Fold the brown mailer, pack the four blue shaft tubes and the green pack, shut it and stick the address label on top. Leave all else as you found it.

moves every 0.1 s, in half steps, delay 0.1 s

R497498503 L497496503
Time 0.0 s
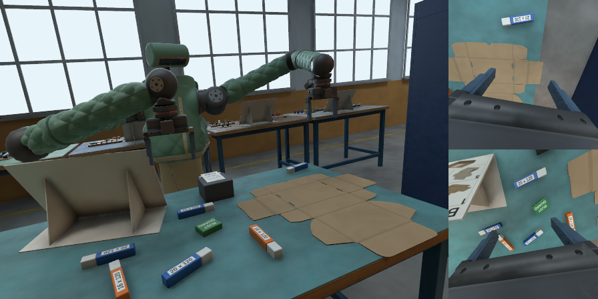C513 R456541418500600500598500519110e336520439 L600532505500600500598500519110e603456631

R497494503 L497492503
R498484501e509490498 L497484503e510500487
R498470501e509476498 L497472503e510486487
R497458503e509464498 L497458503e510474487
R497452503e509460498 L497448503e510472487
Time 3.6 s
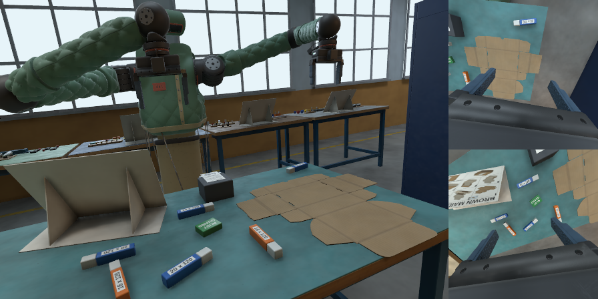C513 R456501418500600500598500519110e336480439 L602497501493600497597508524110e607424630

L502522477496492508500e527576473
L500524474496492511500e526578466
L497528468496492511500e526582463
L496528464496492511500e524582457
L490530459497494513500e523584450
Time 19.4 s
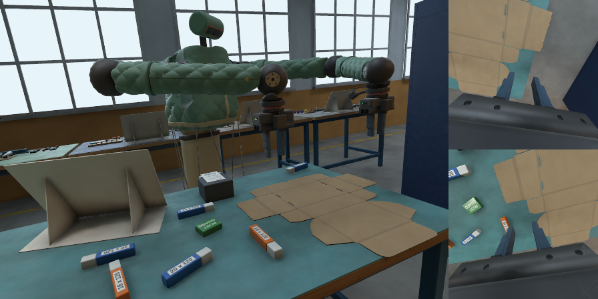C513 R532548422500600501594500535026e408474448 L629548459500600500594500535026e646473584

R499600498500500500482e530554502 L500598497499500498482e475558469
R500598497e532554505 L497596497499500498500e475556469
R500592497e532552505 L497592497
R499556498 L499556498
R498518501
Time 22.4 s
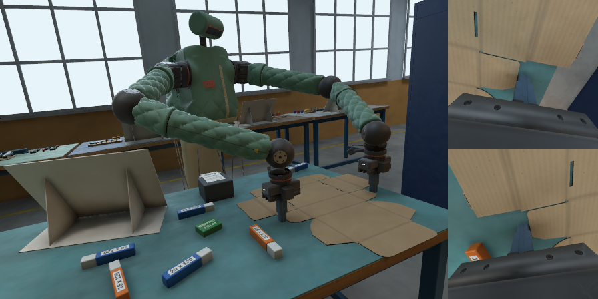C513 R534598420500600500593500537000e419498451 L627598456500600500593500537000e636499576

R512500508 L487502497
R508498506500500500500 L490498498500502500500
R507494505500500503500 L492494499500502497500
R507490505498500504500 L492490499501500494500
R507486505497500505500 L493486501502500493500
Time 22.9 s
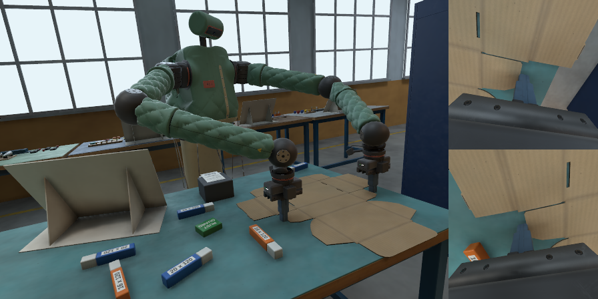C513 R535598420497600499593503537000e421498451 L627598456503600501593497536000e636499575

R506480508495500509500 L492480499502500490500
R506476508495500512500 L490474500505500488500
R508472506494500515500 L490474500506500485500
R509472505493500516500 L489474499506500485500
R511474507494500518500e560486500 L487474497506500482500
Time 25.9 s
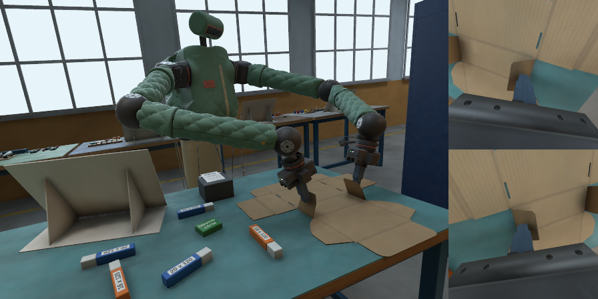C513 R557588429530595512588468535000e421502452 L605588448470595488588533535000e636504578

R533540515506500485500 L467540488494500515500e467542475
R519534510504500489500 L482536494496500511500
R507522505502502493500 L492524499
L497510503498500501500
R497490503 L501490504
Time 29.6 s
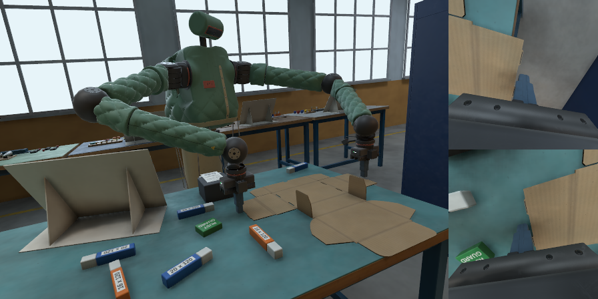C513 R502598438500600500593500536000e385494455 L639598492500600500593500537000e653495610

R501502504 L496502501
R504502505 L494496499
R508500506 L492496499
R511500507 L492494499
R511498507 L493494498
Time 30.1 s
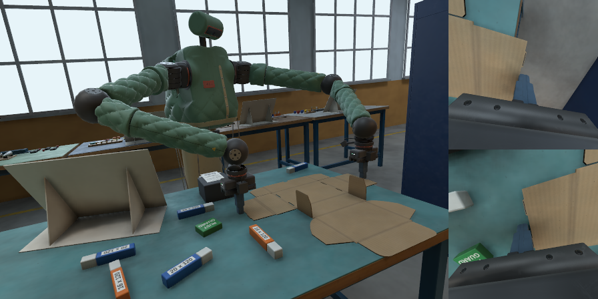C513 R503598438500600500593500536000e386494455 L637599492500600500593500537000e652496609

R508490506498500504500 L496488498502500496500
R504482505496500508500 L497480500504500492500
R505476503496498511500 L496474501504500489500e494486471
R507472505495498512500 L493474501504500486500
R508470506494500515500 L490472500506500485500
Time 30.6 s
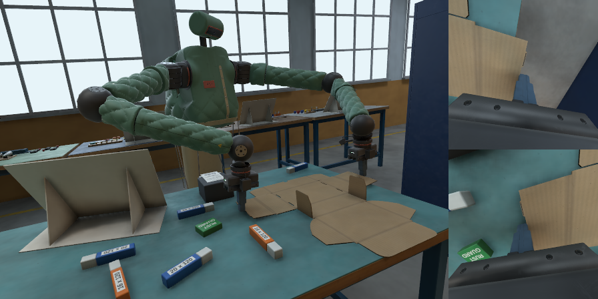C513 R504595439493600497593508537000e390493454 L637595491508600503593492537000e653494607

R508470506493500516500 L487470500507500484500
R511468507493500516500 L485472497507500484500
R514466507494500518500 L483470496506500482500
R518468509492500519500e564488486 L482470494506500482500
R519470510492500519500e567486487 L481472495508500481500
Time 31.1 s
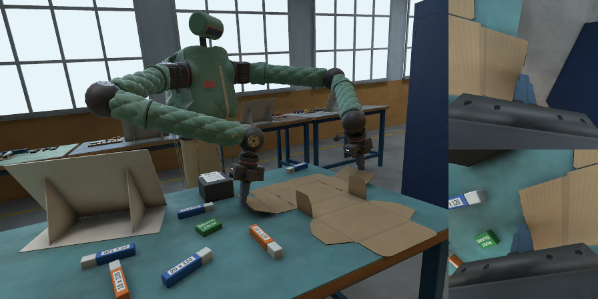C513 R505588439476597491590526535000e398490451 L635588491524597509590474536000e652489601

R519472510493500516500 L479474494507500484500
R515476509495500512500 L482478497505500488500
R494484502502500496500 L501486507498500504500
R474494506508500475500 L515496521491500523500
R469496541512500467500 L493496552485500533500e526508572
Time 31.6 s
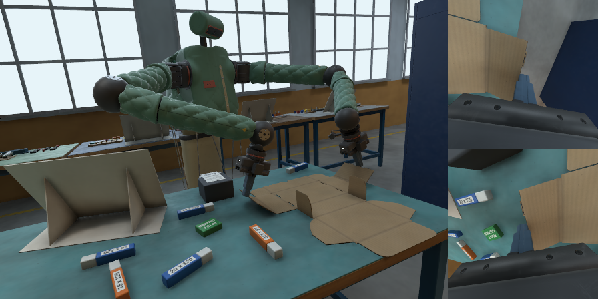C513 R507584440470595489588532534000e407487449 L634584490530595512588468535000e650485596

R483490581512498467500 L455490571487500531500
R504494603512500470500 L426496574488500530500
R524504602511500476500e488524507 L415506560490500526500
R545518595509500482500e526530500 L406518540494500521500
R555524579507500486500e543532496 L407524522494500515500
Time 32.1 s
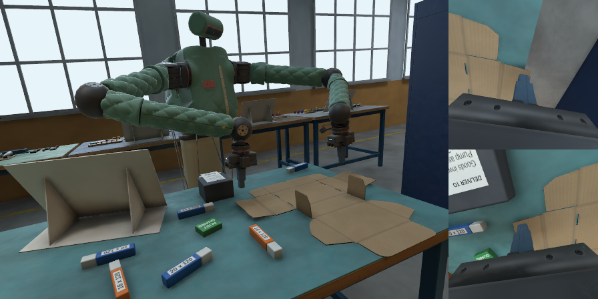C513 R507584462495600498593505537000e389490454 L619583506505600501593495537000e657488617

R536516548504500492500 L439518508
R512504518 L475506505
hold
hold
R498496504
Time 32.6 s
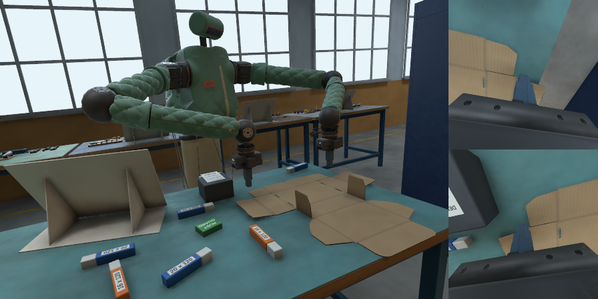C513 R513587470500600500593500537000e393494453 L609587508501600500593500537000e656491618

hold
hold
R500500500 L500500500
hold
hold
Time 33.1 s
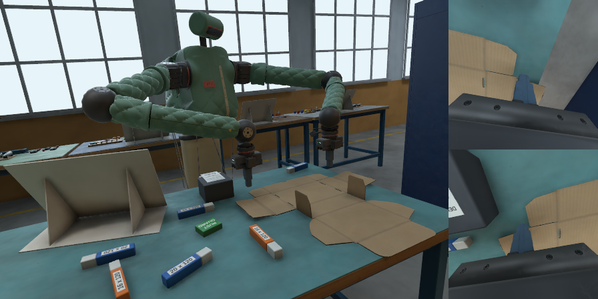C513 R513587470500600500593500537000e394494453 L609587507500600500593500537000e656491618

L498496501
hold
R498510501 L493510501
R497536500500498500500e515514503 L484534500500498500500e487518475
R497550500e518520503 L483548498
R497542500 L489542499
R498532501 L497532503
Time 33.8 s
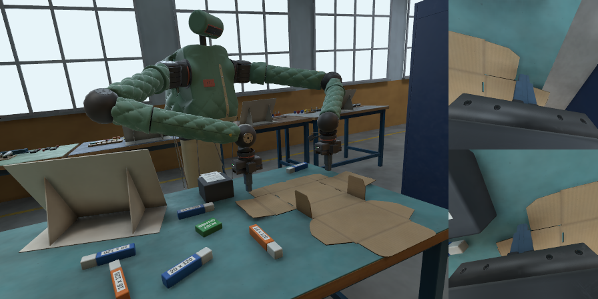C513 R513595470500600500593500537000e395497454 L606594507500600500593500537000e654495615

R498518501 L498518501
R497512503 L498512504
hold
hold
R504504505 L494502502
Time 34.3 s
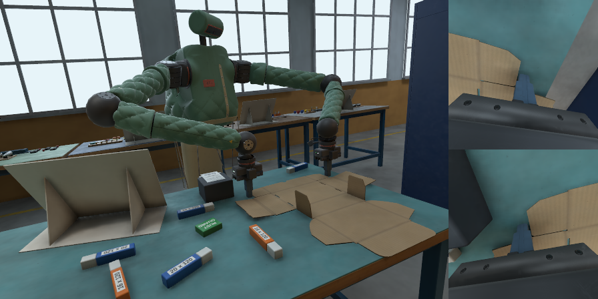C513 R513598469500600500593500537000e396499454 L606598507501600499593500538000e654496615

R511502507 L490502500501500502500
R515502509 L486500499
R514502507
R508498506500500500500 L492498499500500500500
R507496505498500501500 L492494499500500497500
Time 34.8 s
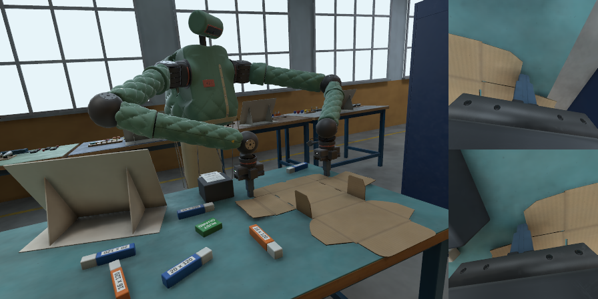C513 R514598470499600500593501537000e397499454 L605598507500600500593500538000e654497614

R507492505498498504500 L492490499501500494500
R507486505498498507500 L492484499502500493500
R508480506496500508500 L492480499505500491500
R506476508496500511500 L490478498505500488500
R508474506494500515500 L490476498506500485500e490484456
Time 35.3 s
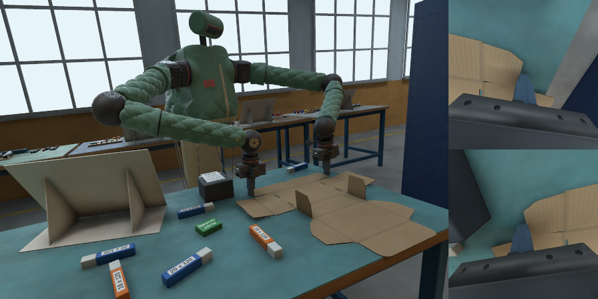C513 R515597470492600497592508537000e402498453 L606596507508600503592492538000e653495611

R508474506493500516500 L487474497506500485500e489486455
R509476505493500516500 L486474496507502484500
R511474507493500516500e558488491 L486474496506502482500
R512474505493500516500 L486474496506500482500
R509478505494500515500 L487476497507500486500
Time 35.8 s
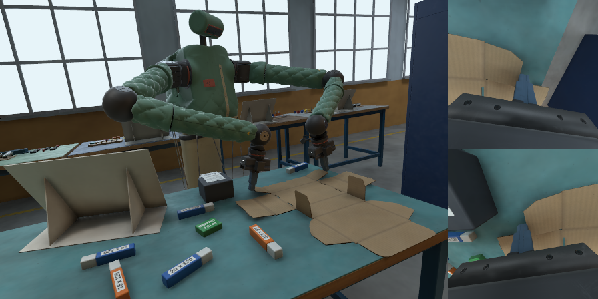C513 R516591471476597490590526536000e413495450 L604591506524597509589474536000e651491602

R496486501498500501500 L501484502502500499500
R479496494506500485500 L518496509494500515500
R468514490511500473500 L527516514489500527500
R471530493513500466500 L524530514485500533500
R485540497513500466500 L512540508485500533500
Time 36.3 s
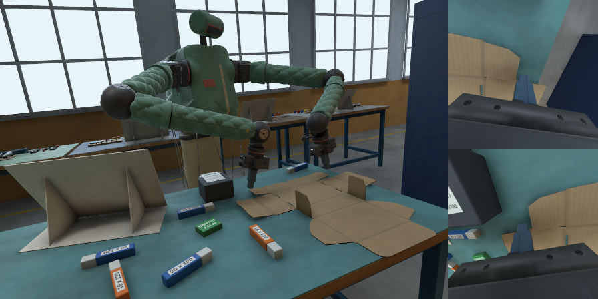C513 R513591469482598493591519537000e403495452 L607591507518598507591481537000e654492610

R500540500512500470500e451524517 L500538500487500531500e504530533
R515526506508500481500 L486526493491500520500e495522504
R526508510504500492500 L476508489
R522490511 L475490492
R515478509500500497500 L482478497
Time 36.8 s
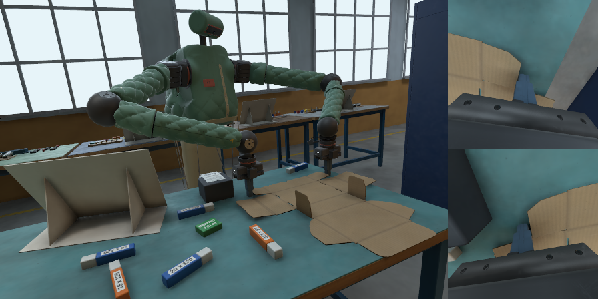C513 R515597470500600500593500537000e397498454 L606597507500600500593500537000e654496615

R516466510502500493500 L478466495498500507500
R521462513504500489500 L474462493495500512500
R528464516506500485500 L468466490493500516500
R534470516508500481500 L463470489492500519500
R538478518508500481500 L459478487492500519500
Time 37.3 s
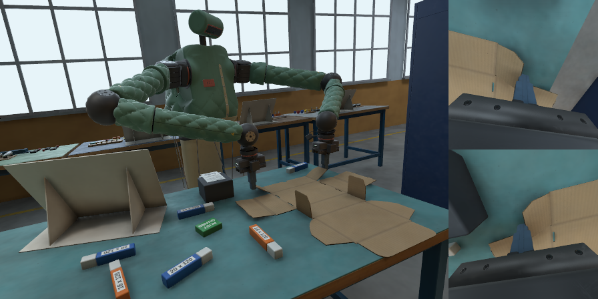C513 R519590472506600502593494537000e396497454 L602590505494600497593507537000e655494616

R542486520508500481500e510510500 L455486486492498519500e495514491
R543490521508500481500 L455490483492498519500e493514485
R547492523508500481500 L451492481492500519500
R550502526508500481500 L446502482491500518500
R552510525508500481500 L445510480491500518500
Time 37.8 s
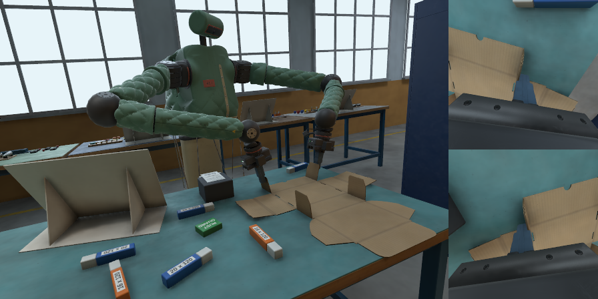C513 R530586476522597509590476536000e397499454 L591586500477597491590524537000e654496616

R550526523508500481500 L446526482492500519500
R544536519506500482500 L452536482494500518500
R531538513506500485500e519532508 L467538488493500514500
R518534509504500489500 L481534495495500509500
R507524505502500493500 L490524500
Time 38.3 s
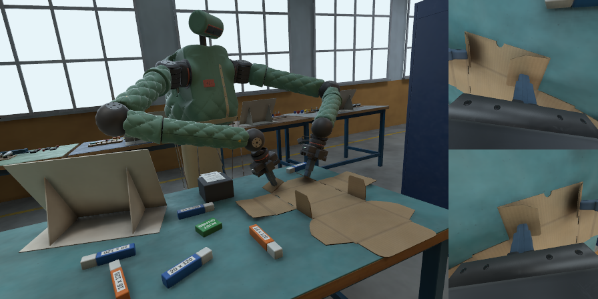C513 R542593481537592515585460534000e401508456 L579593496463592485585540535000e651506614

hold
R496490501 L500488503
R490468500500500503500 L507466505e505484496
R475446492496500511500 L524446511504500492500e512464498
R456438484493500516500 L541438518506500482500e514454499
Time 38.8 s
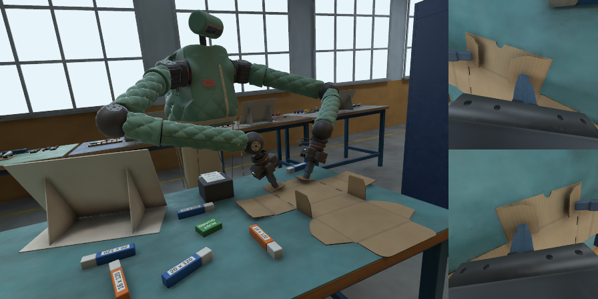C513 R542593481539591516584458534000e400508456 L578593496461591484584542534000e651506615

R439448480491500520500 L556448527508500478500e514458504
R428464476491500523500 L565462532509500477500e512460505
R429472473490500526500 L569472531511500476500e510464502
R434472476489500527514 L564472525511502476514e506468495
R456468503481500521508 L536470512508514478507e500472474
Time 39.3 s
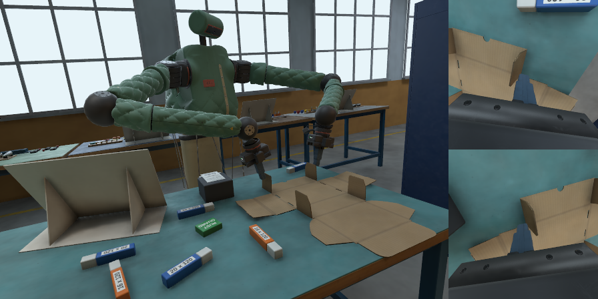C513 R527582475522597509590476536000e394497454 L593582502479597491590523537000e655494618

R479464531470502514506 L506464498505526481509
R492468548465502511500 L488464492504532483500
R501470548464502509513 L485464489504532483500
R508484538464502501500 L487470485503532485505
R514494530465500492508 L482476478503534487512
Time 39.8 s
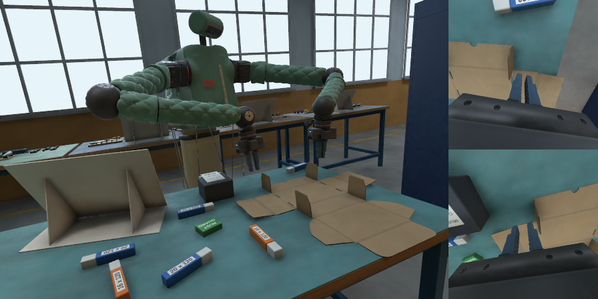C513 R522574483509598481593499538019e402493451 L596573501496600499599504514013e655485610

R516500526466500487500e543518499 L478486474502536493500
R519504526466500487509 L473492468500536497508
R522504526466500487500 L472500466500536500500
R522504526469500487500 L472502466500536500507e480502447
R514500517480500491500 L472502463500538500500e478500445
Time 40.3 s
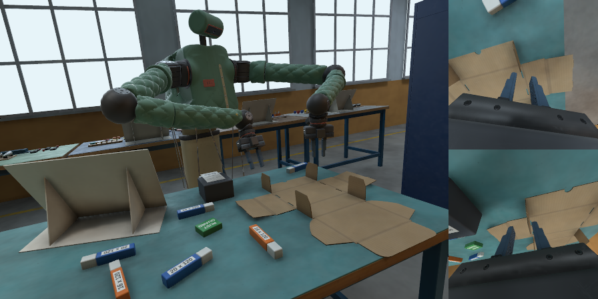C513 R527575489519586452593500538036e413499452 L590571493500600500598500482035e651484598

L472500463500538500507
R498498501 L471500464500536500500
L471502464499536498508
L471504464499536498500
L475506466500536500506
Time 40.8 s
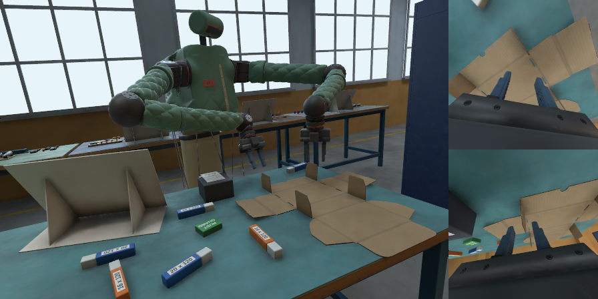C513 R528575490522582447593500538036e415500452 L584572484500600500588500453050e647484589

L476510468498536501500e473506452
L482516471498536501505e474506456
L481520474500536500500e475518463
L484528477500536500504e475524466
L486536480500536500500e474524465
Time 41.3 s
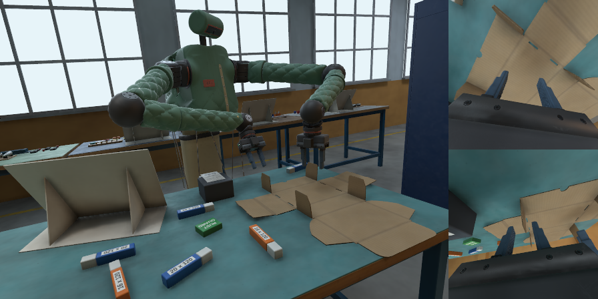C513 R528575490522582447593500538036e415500452 L578576475500600500568500427061e642485579

L489538480499536498505
L488540482497536500500
L490538485500534500500
L494524492500522500500
hold
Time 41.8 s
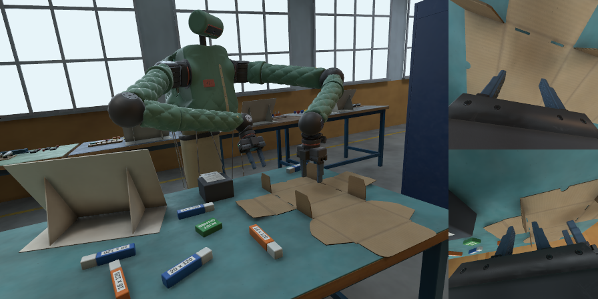C513 R528575490522582447593500538036e415500452 L575587470500600501541501409070e637490573

hold
hold
hold
R505508496 L501514502
R507518489500500500496 L503532500
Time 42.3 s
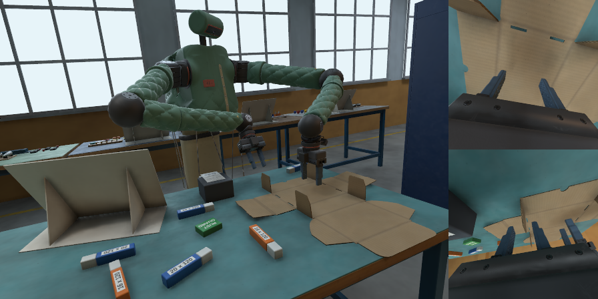C513 R528575490522582447593500538036e415501452 L575588469500600500537500407070e636491572

R507524486 L504540502500502500500
R509522485 L504536502
R508522488e508506501 L500524503e485516489
R508522488e508504501 L500512503
R507522486499502498500e507508502 L500506503
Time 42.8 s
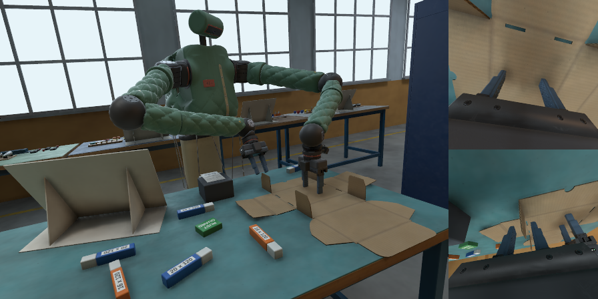C513 R530581486522582447593500538032e415503452 L575597469500600500537500407070e634495572

R508520488 L501508504
R506512492500500500503 L501512504
L501516504
hold
R500498503500500500495
